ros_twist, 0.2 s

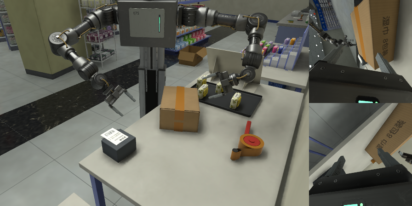R 486 -59 878, 5 72 -69, -71 51 49, 99. L 404 375 986, -6 -91 -42, 39 37 -84, 99. Base. Camera 1495 219 1494, -86 -11 -49, -13 99 0

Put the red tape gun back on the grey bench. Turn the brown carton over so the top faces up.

right_twist: {linear: {x: -0.074, y: 0.105, z: -0.011}, angular: {x: 0.44, y: -0.70, z: 0.58}}
right_gripper: {position: 0.099}
left_twist: {linear: {x: -0.008, y: 0.029, z: -0.091}, angular: {x: -0.18, y: -1.14, z: -0.42}}
left_gripper: {position: 0.099}
cmd_vel: {linear: {x: 0.000, y: 0.000}, angular: {z: 0.00}}
